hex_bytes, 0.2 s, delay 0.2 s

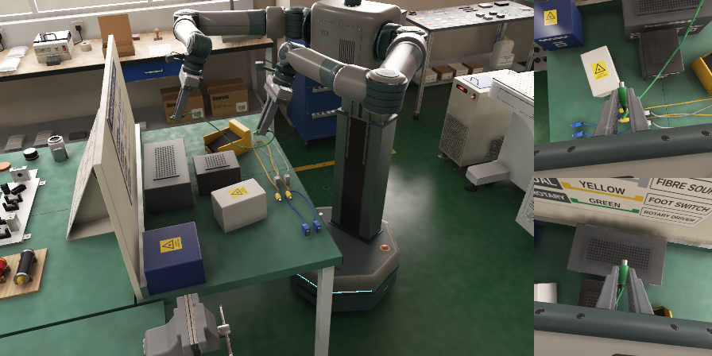R -344 686 1369, -40 91 -11, -27 0 96, 17. L -44 683 1239, -40 91 -12, -27 0 96, 16. Base. Camera 968, -2 58 82, 100 4 0

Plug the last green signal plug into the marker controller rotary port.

7FC8017FA800800800FF37FC8027FB800800800FFF66D6E17E2
